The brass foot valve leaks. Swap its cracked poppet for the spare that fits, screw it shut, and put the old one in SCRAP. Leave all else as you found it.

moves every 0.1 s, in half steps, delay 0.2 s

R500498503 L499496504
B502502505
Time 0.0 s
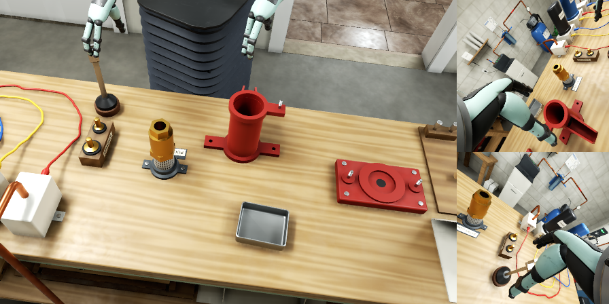C555 R445645429500600500452500412081t513490603i518589604m503590605e396580491 L527625412500600500548500588081t513510603i518411604m503411605e602609459

B506508518
B511516535
B516524549
B520529559
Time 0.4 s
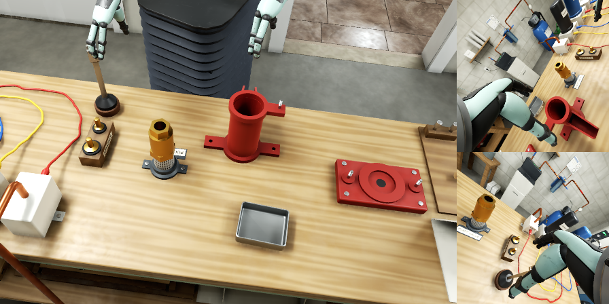C555 R452645424500600500457500410081t513490603i518589604m503590605e401580482 L534624412501600499543500590081t513510603i518411604m503411605e608609461

L510502495 B521531565
B520531565
B519529559
B516523549
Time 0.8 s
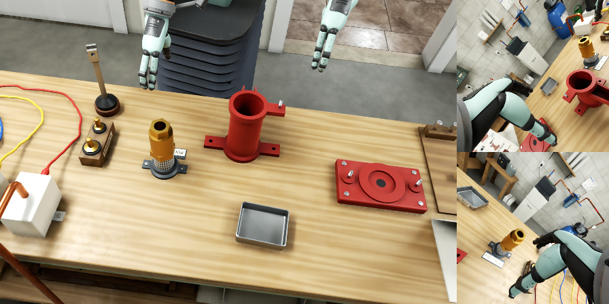C555 R484646403500600501475501403081t513490603i518589604m503590605e422580452 L568626406500600500525500597081t513510603i518411604m503411605e629609471

B511516535
R490496505 B505508517
hold
hold
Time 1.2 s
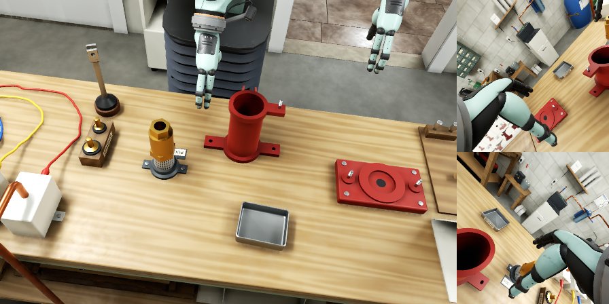C555 R504645396499600500486500401081t513490603i518589604m503590605e436580437 L587626408500600500514500599081t513510603i518411604m503411605e640608478

hold
hold
hold
hold
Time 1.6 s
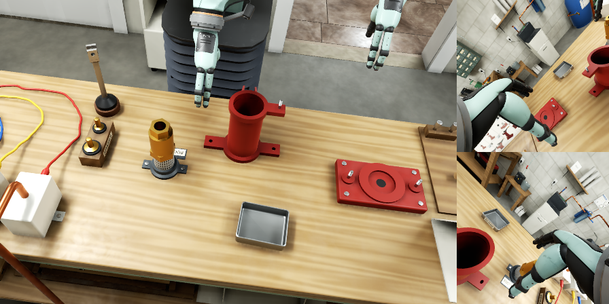C555 R502645397500600500486500401081t513490603i518589604m503590605e436580437 L585625409500600500514500599081t513510603i518411604m503411605e640609478

hold
hold
L496494505
R499494502
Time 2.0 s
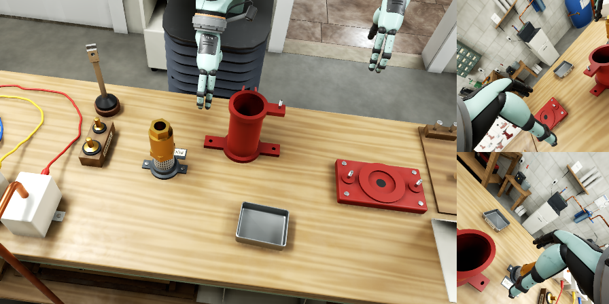C555 R503645396500600500486500401081t513490603i518589604m503590605e436580437 L586625408500600500514500599081t513510603i518411604m503411605e640609478

Re500508497 L500496503e498508496
R500496503e497512497 L500496503e498518490
Re495516496 Le496524483
Re495514496 Le496520486
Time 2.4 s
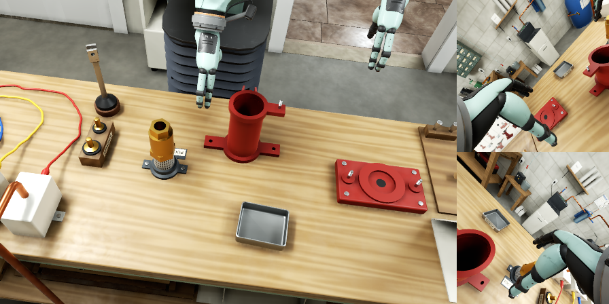C555 R503645396500600500486500401081t513490603i518589604m503590605e436581437 L586625408500600500514500599081t513510603i518411604m503411605e640611477

Re495518496 Le496522486
Re497520495 Le495526482
Re497520495 Le495524482
R499496502e498518496 Le496520483
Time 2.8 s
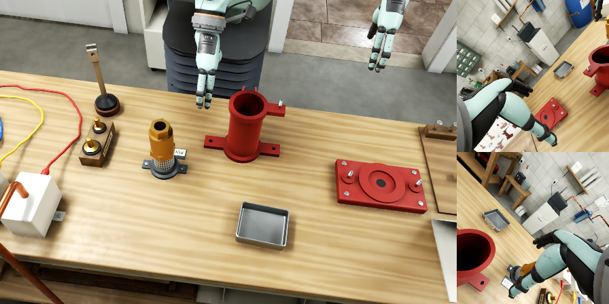C555 R503645396500600500486500401081t513490603i518589604m503590605e434585436 L586625408500600500514500599081t513510603i518411604m503411605e639616474

Re498518496 Le495518485
L497498503
R497498503e501510496 Le498508493
hold
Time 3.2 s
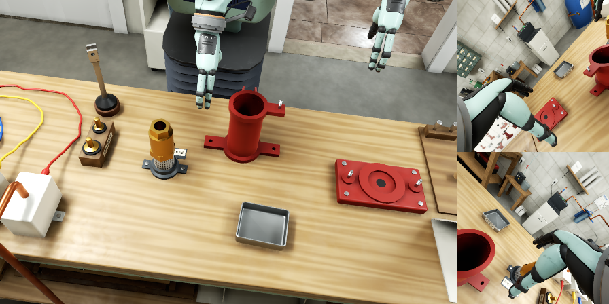C555 R503645396500600500486500401081t513490603i518589604m503590605e433588435 L586625408500600500514500599081t513510603i518411604m503411605e638620471

hold
hold
R499500502
hold
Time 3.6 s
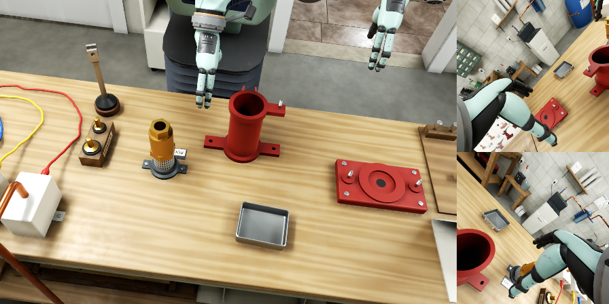C555 R503645396500600500486500401081t513490603i518589604m503590605e433589435 L586625408500600500514500599081t513510603i518411604m503411605e638621470

R499498502500502500500t500504501i500497501m500496500
R494498500500512500500t500509501i500491501m500491500
R489500498500522500500t500503501i500496501m500499500
R486502495500530500500t500512502i500492501m500495500
R484502494500534500500t500503500i500498500
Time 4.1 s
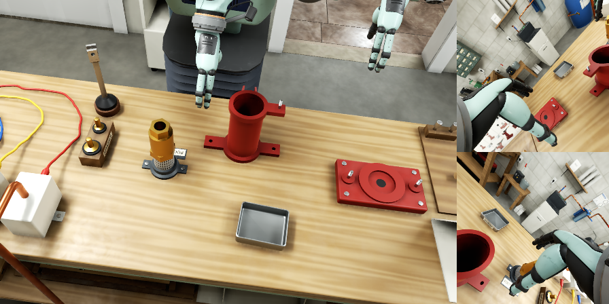C555 R502645396500600500480500402075t513496605i518583606m503584605e435588435 L586625408500600500514500599081t513510603i518411604m503411605e638621470

R484504494500538500500i500497500m500495500
R484502494500538500500t500499499i500499499m500496500
R483502496499536502500t500505500i500497500
R483502496499536502500t500499500i500501500m500499500
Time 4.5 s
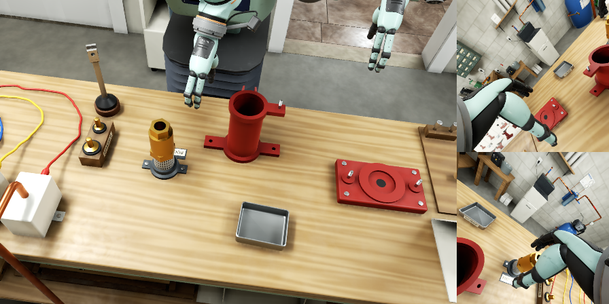C555 R499647394500600501455501411067t513500605i518579606m503580605e439587435 L586625408500600500514500599081t513510603i518411604m503411605e638621470

R484502494500538500500t500503500i500498500m500498500
R484502494500538500500t500514500i500490500m500494500
R484502494500538500500t500500499i500500499m500499500
R484502494500536500500i500503500
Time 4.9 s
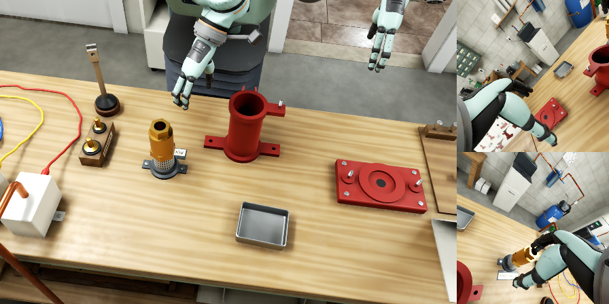C555 R496647392500600500431500427062t513502605i518577606m504577605e444587435 L586625408500600500514500599081t513510603i518411604m503411605e638621470

R484502494500536500500m500503500
R484502494499536502500t500496500i500502500
R484502494499538502500e518516492
R482502493500538500500
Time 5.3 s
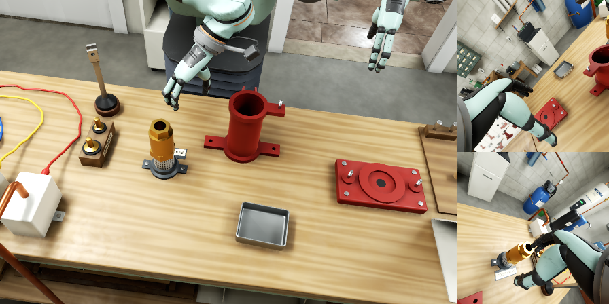C555 R492649390500600501412500453063t513502604i518578606m504577605e448587434 L586625408500600500514500599081t513510603i518411604m503411605e638621470

R482504493500536500500
R483502496500536500500
R483502496500538500500
R484502494500538500500
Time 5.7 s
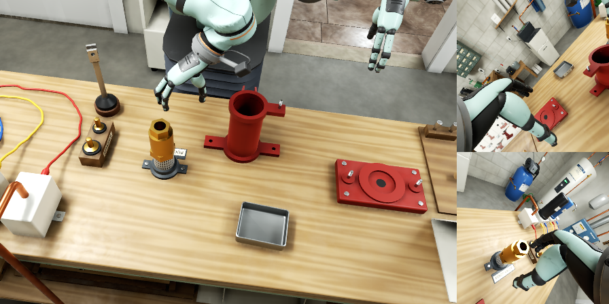C555 R489650388500600501402500479064t513501605i518578605m503578605e451590433 L586625408500600500514500599081t513510603i518411604m503411605e638621470

R484504494499536502500
R483504496499536502500
R483502496498538499500
R484502494498538499500
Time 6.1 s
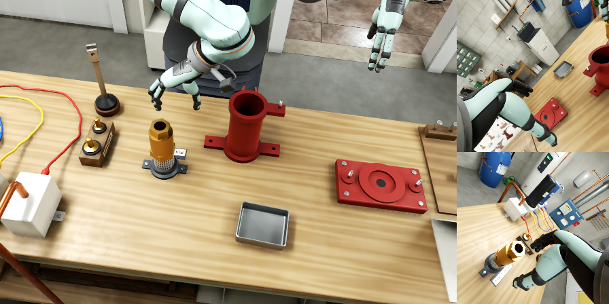C555 R486651387500600500400500504064t513501605i518578605m503578605e454592432 L586625408500600500514500599081t513510603i518411604m503411605e638621470

R484504494500536500500
R484506494500536500500
R483508496500536500500
R483508496500536500500
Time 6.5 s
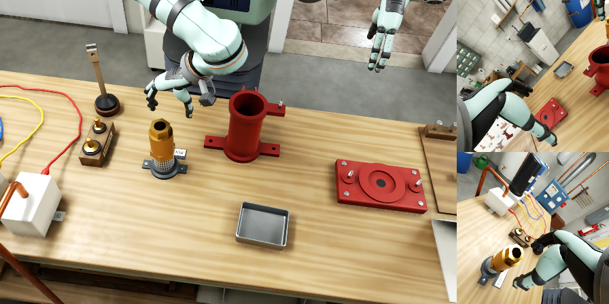C555 R483652385500600500405500533064t513501605i518578605m503578605e456596431 L586625408500600500514500599081t513510603i518411604m503411605e638621470

R483510496500538500500
R483516496500536500500
R486524495500532500500
R487534497499526502500
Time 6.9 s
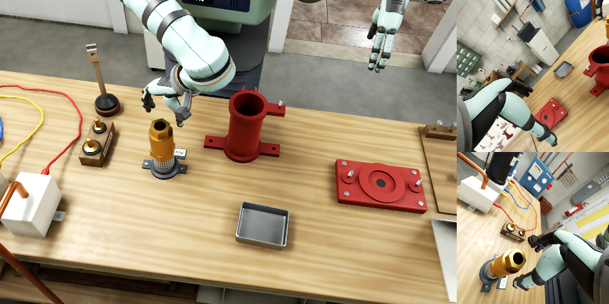C555 R480655383500600501419500558064t513501605i518578605m503578605e458601429 L586625408500600500514500599081t513510603i518411604m503411605e638621470

R492546501
R496550505500504500500
R499540504
R499524504
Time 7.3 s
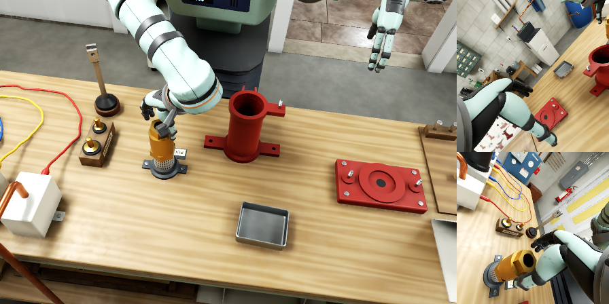C555 R478664382500600500428500570064t513501605i518578605m503578605e457608427 L586625408500600500514500599081t513510603i518411604m503411605e638621470

R499510504
hold
hold
hold
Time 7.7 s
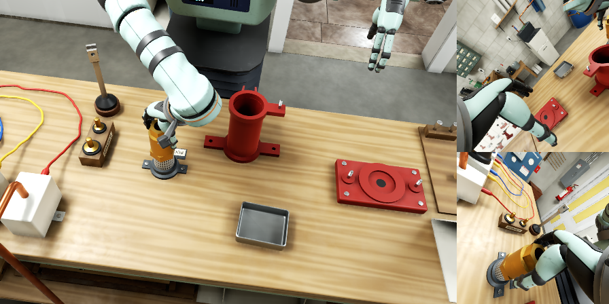C555 R478669382500600500429500570064t513501605i518578605m503578605e457611426 L586625408500600500514500599081t513510603i518411604m503411605e638621470

hold
R496496505
R495494506
hold
R498496506
R498498506
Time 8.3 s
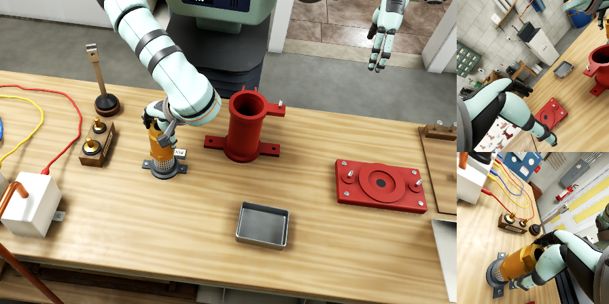C555 R478668382500600500428500570064t513501605i518578605m503578605e456610426 L586625408500600500514500599081t513510603i518411604m503411605e638621470

hold
Rt500502500i500498500m500498500
Rt500505500i500495500m500495500
hold
R499498504t500504500i500498500m500499500
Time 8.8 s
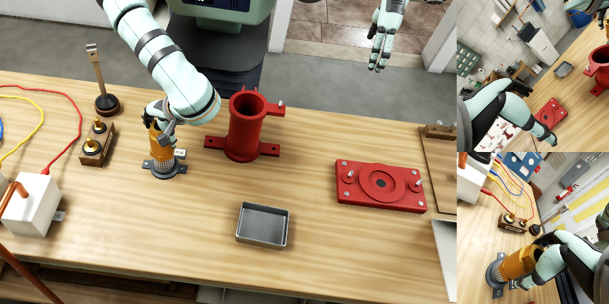C555 R478669382500600500429500570063t513502605i518577605m504577605e456610426 L586625408500600500514500599081t513510603i518411604m503411605e638621470

Rt500514500i500492500m500496500
Rt500502500i500499500m500499500
Rt500509500i500494500m500495500
Rt501519497i500487499m500493499
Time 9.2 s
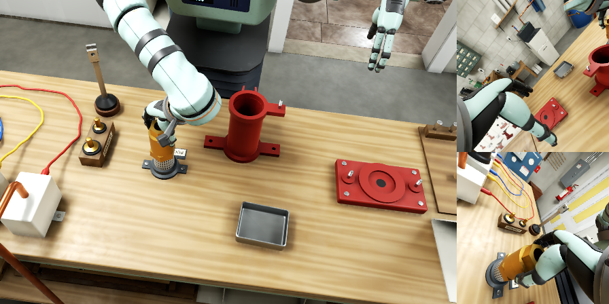C555 R478669382500600500429500570050t513509605i518571605m504572605e456610426 L586625408500600500514500599081t513510603i518411604m503411605e638621470

Rt502532492i499478496m500489497
Rt502532492m500490498
R499496504500498500500t503534490i499476495m500487498
R499496504498492499500
R498496506498482499500
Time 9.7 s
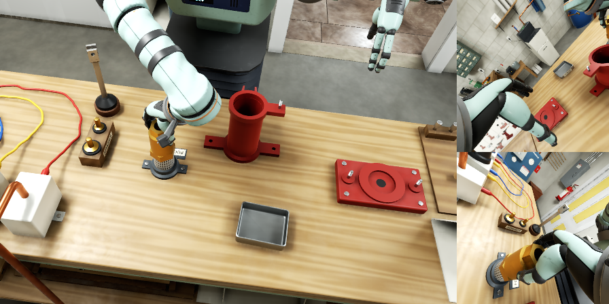C555 R478669382500600501428500569045t513512605i518569605m503569605e456610426 L586625408500600500514500599081t513510603i518411604m503411605e638621470

R496498505500466500500t502533490
R497498503500448500500
R497496503500424500500t497534490m502489497
R496496502500404500500
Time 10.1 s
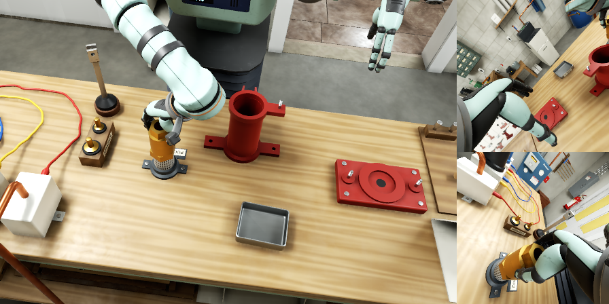C555 R478669383500600500413500550044t519512605i517569605m502567605e454607426 L586625408500600500514500599081t513510603i518411604m503411605e638621470

R496496502500396500500t493533490
R496496502500396500500
R497496503498396499500
R496496505500396497500e423492512
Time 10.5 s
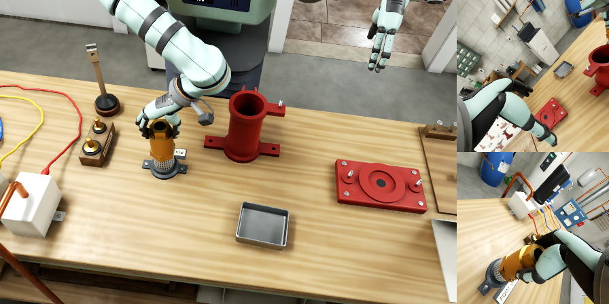C555 R478669382500600500403500477044t513511605i518568605m503568605e444599429 L586625408500600500514500599081t513510603i518411604m503411605e638621470

R496496505501396498500
R496496505500396500500
R496496505500396500500
R496498505501396498500
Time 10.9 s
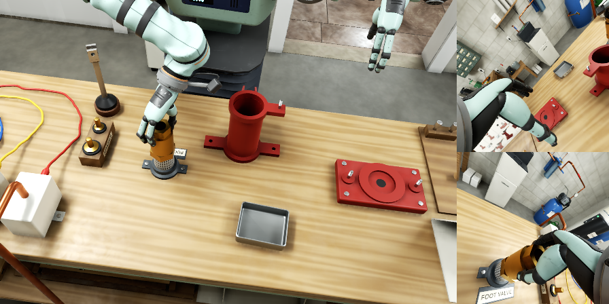C555 R478669383500600500448500415044t512511605i519568605m504569605e426597433 L586625408500600500514500599081t513510603i518411604m503411605e638621470

R495498503501396498500
R495496503501398498500t502527494i499482497m501490498
R495496503498416499500t501511499i499493500m500496500
R496496502498440499500t500499500i500501500m500500501
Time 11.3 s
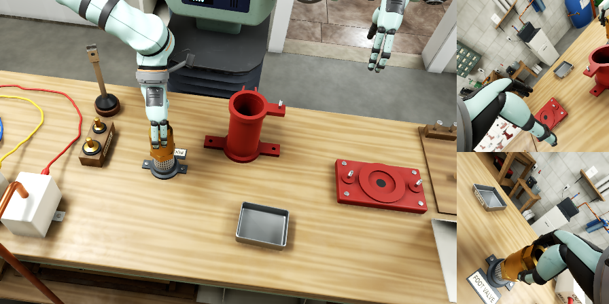C555 R478668383499600500524501403045t511512605i519568605m504569605e409602439 L586625408500600500514500599081t513510603i518411604m503411605e638621470

R496496502501470498500t500499500m500501500
R497498500501496498500t500498500i500501500m500501500
R497498500500522500500t500498500i500501500m500502499
R497498503500546500500t500495500i500504500m500505500
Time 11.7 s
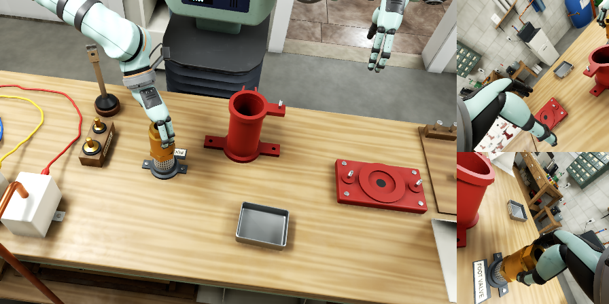C555 R478668383500600500547500412050t512509605i519571606m503571606e405604441 L586625408500600500514500599081t513510603i518411604m503411605e638621470

R497498503501572498500t500494500i499506500m500506500
R499498502500596500500t501496500m500504500
R499496502502606501500t501499500i499501500m500500499
R500496500500608503500t501501500i499497500m500497500
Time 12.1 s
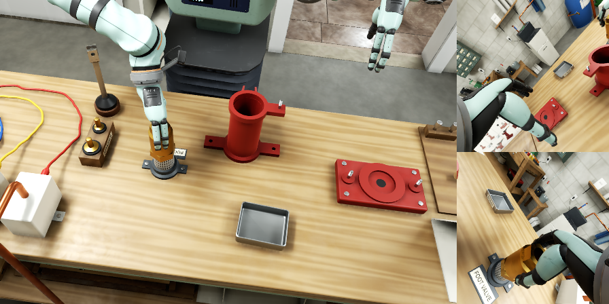C555 R477669383501600500500500400060t512504605i518577606m503577606e413600437 L585625408500600500514500599081t513510603i518411604m503411605e638621470

R499496502499610502500
R497496503499610502500
R497496503502608501500
R499498504502608501500
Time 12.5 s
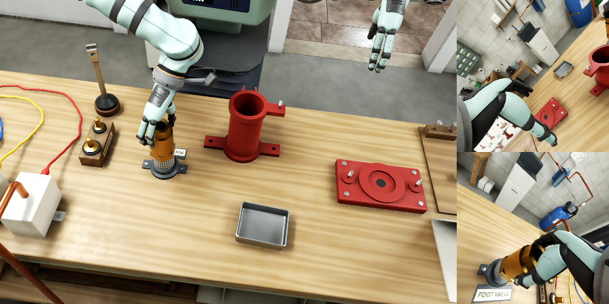C555 R477668383501600500427500432057t512504605i517574606m503574606e432597431 L586625408500600500514500599081t513510603i518411604m503411605e638621470

R500498503499608502500
R500496503499608502500
R499496504500606500500
R497498503500604500500t500501500m500498500
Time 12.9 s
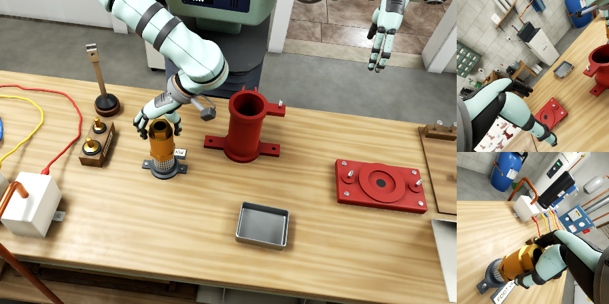C555 R478668383500600500400500507057t513505605i517574606m503574606e448601428 L586625408500600500514500599081t513510603i518411604m503411605e638621470

R497498503500584500500t500507500i500494500m500495500
R497496503500558500500t500510500i500490500m500495500
R497496503500518500500t500504500m500495500
R497498503500478500500t501498500i500501500m500494500e498502499
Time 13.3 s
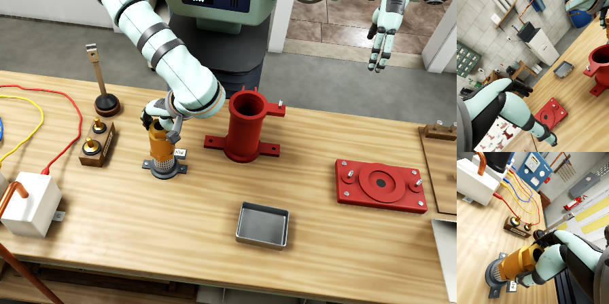C555 R478668383500600500424500565048t512509605i517569606m503570606e456608426 L586625408500600500514500599081t513510603i518411604m503411605e638621470

R497496503500442500500t502510499i500494499m500497499
R497498503500418500500t502524496i500485498m500494498
R499498502500408500500t502535491i500478495m501490497
R499496502500404500500
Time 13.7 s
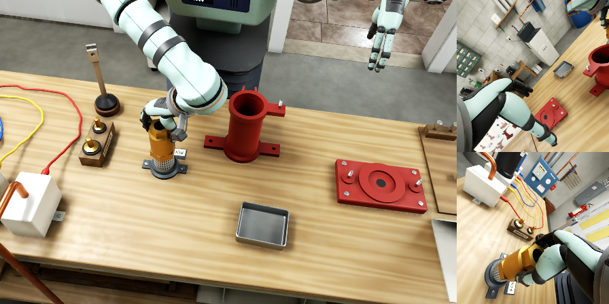C555 R478668383500600500406500534046t513509605i518568606m503567605e452604427 L586625408500600500514500599081t513510603i518411604m503411605e638621470

R497496503498404499500t502535490i499476494m501487497e445478508
R497496503500406497500
R499496502501406498500t502533491i499477495m500488497
R500496503500406500500t502530493i499480496m500489498
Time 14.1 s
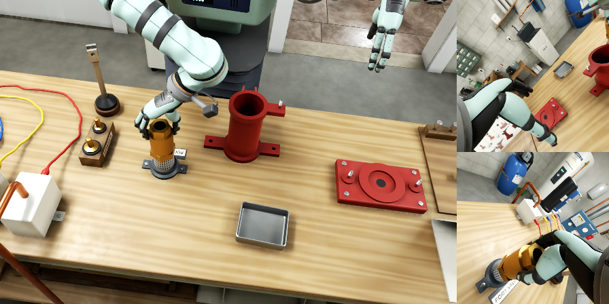C555 R477668383500600500407500463044t512511605i518568605m503567605e440598430 L586625408500600500514500599081t513510603i518411604m503411605e638621470

R499496504500406500500t502526494i499482497m501491498
R499496504500406500500t502523495i500484497
R499496504501406498500t501520496i500485498m501492498e415520521
R500496503501406498500
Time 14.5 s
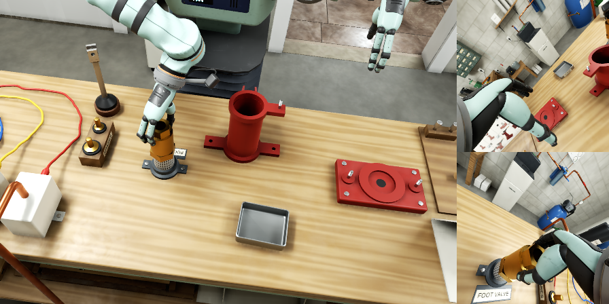C555 R477668383499600500455500411045t512511605i518569605m503568605e425596434 L585625408500600500514500599081t513510603i518411604m503411605e638621470

R500496503501406498500t501521496i499483497m501491498
R499496504500408497500t501518497i499486498m501492499
R499496504500422497500t501507500i500494500m500497500
R499496504498442499500t501499500i501500500m499500500
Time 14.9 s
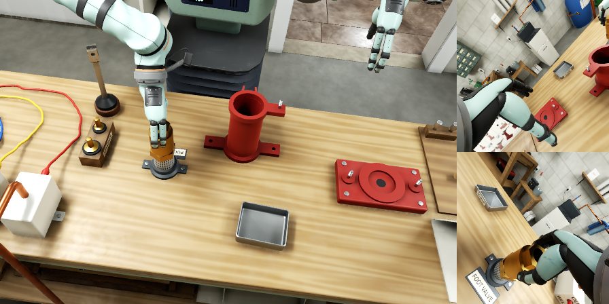C555 R477668383500600500525500403045t511511604i518569605m503568605e408602439 L585625408500600500514500599081t513510603i518411604m503411605e638621470

R500496503501468498500t501499500i500501500m500501500
R500496503501488498500t501498500i500501500m501501500
R499498502t501498500i500502500m501502500
Rt501494500i500505500m501504500
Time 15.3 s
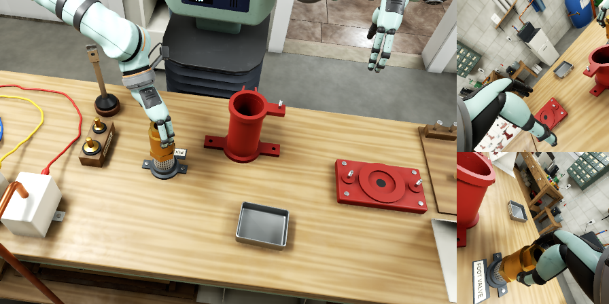C555 R478668383500600499552499415049t512509604i518571605m503571606e404604441 L586625408500600500514500599081t513510603i518411604m503411605e638621470

Ri500505500m500505500
Rt500497500i500502500m500503500
Ri500498500m500500499
R499498502t500501500
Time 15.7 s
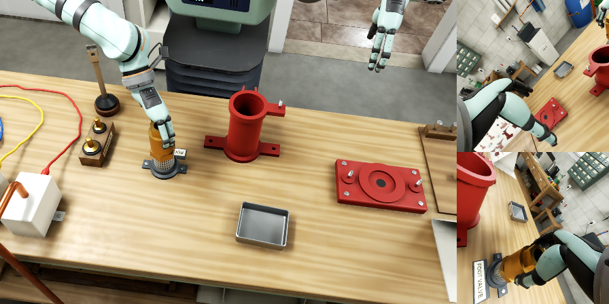C555 R478668383500600500552500414059t512504605i518575606m503575605e404604441 L586625408500600500514500599081t513510603i518411604m503411605e638621470

Rm500499500
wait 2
R497498503500522500500
R497498503502548501500
R500498503502576501500
R500496503500598500500
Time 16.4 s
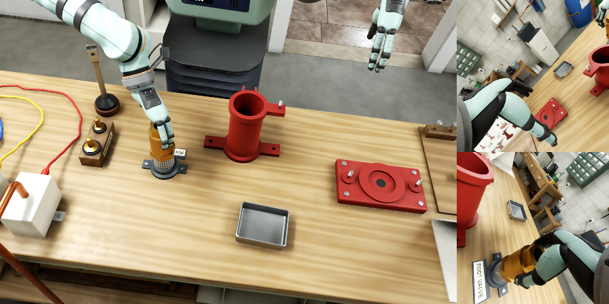C555 R477668383500600501536500407057t512505605i518574606m503574605e407603440 L585625408500600500514500599081t513510603i518411604m503411605e638621470

R499496502499608502500
R500496500499610502500
R499496502499610502500
R497498503499610502500
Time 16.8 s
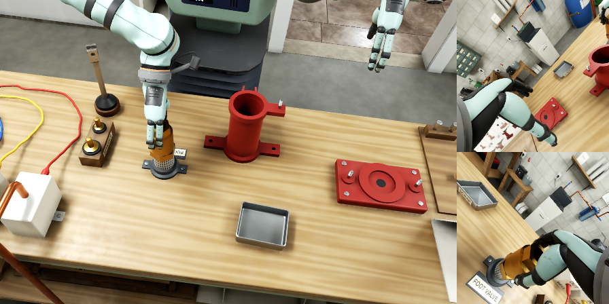C555 R477668383500600501470501405057t512505605i518574606m503574605e422598434 L586625408500600500514500599081t513510603i518411604m503411605e638621470

R497498503502610501500
R499496504502610501500
R500496503499608502500
R500498503500608500500
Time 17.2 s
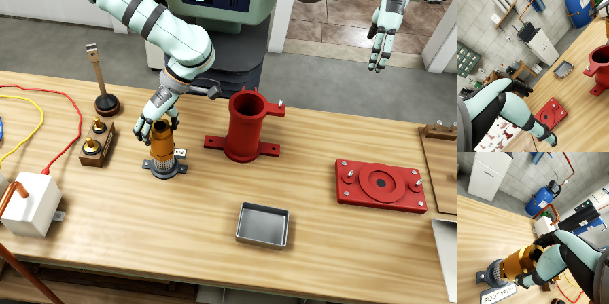C555 R477668382501600500409501458057t512505605i518574606m503574605e441598429 L586625408500600500514500599081t513510603i518411604m503411605e638621470

R499498504500608500500
R497498503500604500500t500503500i500498500m500497500
R497498503500584500500t500508500i500492500m500495500
R499496504500556500500t500505500i500494500m500495500
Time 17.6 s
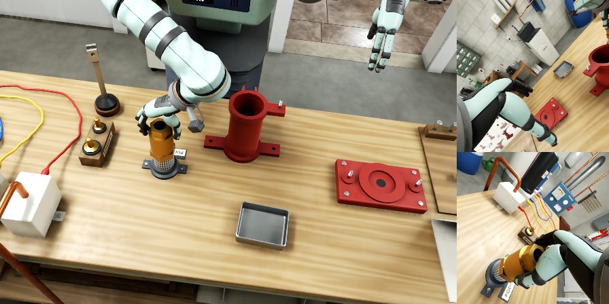C555 R478668383500600500408500539056t512505605i518574606m503574605e454605427 L586625408500600500514500599081t513510603i518411604m503411605e638621470

R499496504500514500500t500504500i500496500m500495500
R497498503500474500500t501499500i500501500m500495500e494500500
R497498503500438500500t501506500i499496500m500498500
R496496502500414500500t501520497i499487498m501495498
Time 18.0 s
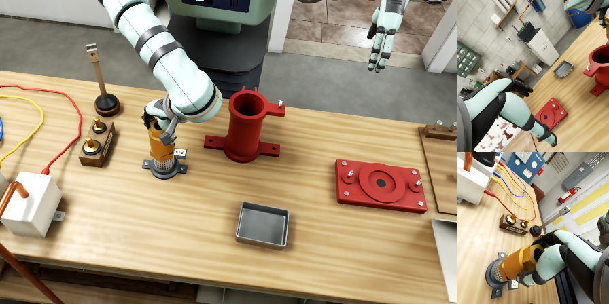C555 R478668383500600500420500560048t513508605i518570606m503568606e455607427 L586625408500600500514500599081t513510603i518411604m503411605e638621470

R499496502500406500500t502533492i499479496m501491497
R499496502500406500500t502534490i500478495m501489497
R497494503498406499500t503535490i500477495m501487497e448478508
R497496503498404499500t503534490i499476495
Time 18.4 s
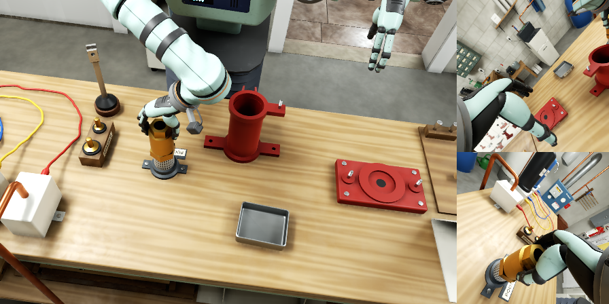C555 R478668383500600500400500506045t512511604i518568605m503568605e447600428 L586625408500600500514500599081t513510603i518411604m503411605e638621470

R497496500500406500500t503533490i499477495
R499496502501406498500t503530492i499480496m500489498
R499496502501406498500t502526494i499482497m500491498
R499496502500406500500t502523495i499484497
